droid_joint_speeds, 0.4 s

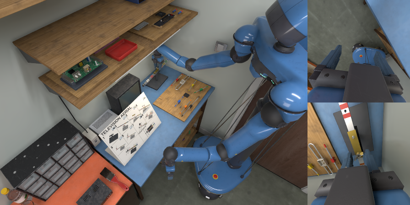R joints 40 47 58 0 -105 -90, 544 -609 149, 0 0 -100, 76 -65 0, 37. L joints 6 17 96 0 -113 -6, 528 260 76, 0 0 -100, 0 -100 0, 94. Torso joints 683. Base. Camera 591 642 1196, 1 -63 -77, -100 4 -4

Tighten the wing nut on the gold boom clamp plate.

[0.00, 0.01, -0.01, 0.01, 0.00, -1.95, 0.60, 0.00, 0.00, 0.00, 0.00, 0.00, 0.00, 0.00, 0.000, 0.000, 0.000, 0.000]
